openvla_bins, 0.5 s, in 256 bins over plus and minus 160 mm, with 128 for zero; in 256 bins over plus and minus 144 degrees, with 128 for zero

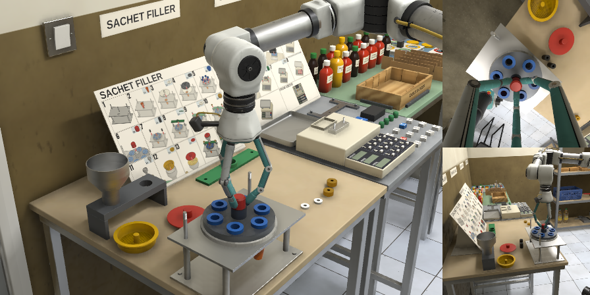R 34 105 1165, 0 89 46, 48 -40 78, 21, tips 0 -17 198, 13 8 199, -15 10 198. Base. Camera 776, -1 -90 -44

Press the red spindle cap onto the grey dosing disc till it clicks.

127 126 127 128 128 128 8 128 128 128 127 130 128 128 129 128 128 128 128
